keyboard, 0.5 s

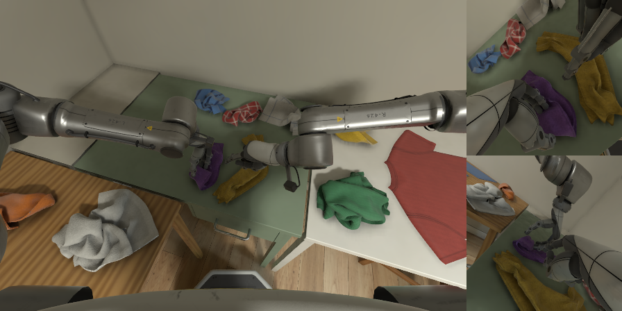R 44 539 343, -21 97 12, -84 -24 48, 0, tips 27 86 102, 31 119 131, 5 43 70, -11 41 64. L -114 569 365, -18 89 -42, -34 -46 -82, 50, tips 13 -18 134, 25 -84 136, 6 -84 135, -11 -84 131. Base. Head 0 53. Camera 1390, 0 80 59, 100 0 0

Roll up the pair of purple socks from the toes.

R> a1 L> f2 w2 x9 thumb 1 -5 0 index 0 6 0 middle 0 6 0 ring 0 5 0
